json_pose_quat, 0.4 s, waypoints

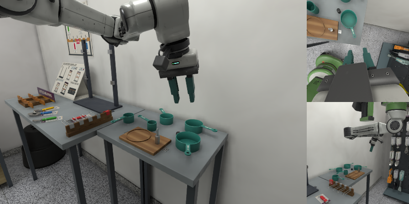R 706 -127 257, 30 4 -95, 65 -74 17, 32. Base. Camera 415 -465 388, 47 83 -32, 87 -50 -1
{"arm": {"position": [0.706, -0.127, 0.257], "rotation": [0.036, 0.921, 0.359, 0.149], "gripper": 0.032}, "base": [0.000, 0.000, 0.000]}

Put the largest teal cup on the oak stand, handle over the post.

{"arm": {"position": [0.751, -0.059, 0.176], "rotation": [-0.105, 0.877, 0.303, 0.359]}}
